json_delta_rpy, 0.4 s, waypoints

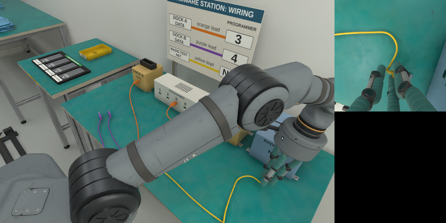R 580 -269 51, -17 11 -98, 57 82 0, 18. Base. Camera 113 -318 611, 55 54 -64, 70 -71 0

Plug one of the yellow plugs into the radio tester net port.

{"arm": {"position": {"x": -0.2, "y": 20.2, "z": 6.5}, "rotation": {"roll": -4.6, "pitch": -13.7, "yaw": 3.4}, "grip": 0.00}, "base": {"forward": 0.1, "left": 0.8, "turn_left": 0.0}}
